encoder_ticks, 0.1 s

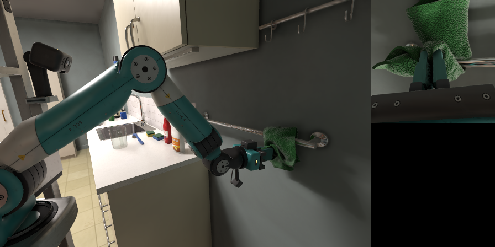R joints -13 51 102 -4 -57 -3, 867 60 1101, 96 26 -9, -26 97 0, 6. Torso joints 782. Camera 569 -452 1345, 8 97 -23, 99 -10 -7
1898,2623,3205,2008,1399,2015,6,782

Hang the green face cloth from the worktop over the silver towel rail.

1898,2625,3205,2008,1394,2011,46,782
